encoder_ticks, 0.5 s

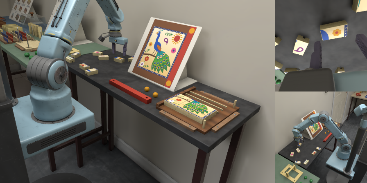R joints -23 35 3 95 -18 59 -2, 546 226 55, -1 0 -100, 23 -97 0, 64. Torso joints 425. Base. Camera -249 -792 443, 63 64 -45, 73 -68 4
1787,2446,2083,3129,1841,2718,2025,64,425,0,0,2048

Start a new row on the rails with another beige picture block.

1786,2457,2083,3128,1846,2703,2032,64,425,0,0,2048
